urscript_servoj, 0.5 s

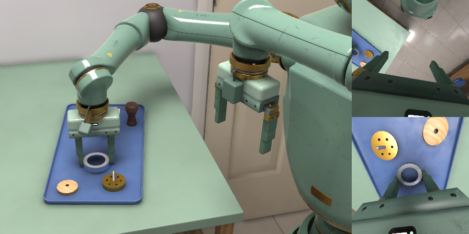R joints 100 58 -92 92 -124 105 -62, 542 -351 24, 0 0 -100, 89 -45 -1, 57. L joints 135 8 -93 95 -92 108 -129, 411 -28 229, 0 0 -100, 0 100 0, 110. Torso joints 232. Base. Camera 1018 554 775, -52 -67 -53, -80 60 3
servoj([1.7519, 1.0121, -1.5983, 1.6139, -2.1654, 1.8267, -1.0757]) # right
rq_move(123) # right
servoj([2.3631, 0.1439, -1.6287, 1.6583, -1.6091, 1.8847, -2.2490]) # left
rq_move(0) # left
set_torso([0.232])
set_base([0.000, 0.000, 0.0000])

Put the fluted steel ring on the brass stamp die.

servoj([1.8480, 0.9208, -1.5834, 1.6422, -2.1673, 1.9526, -1.0182]) # right
rq_move(146) # right
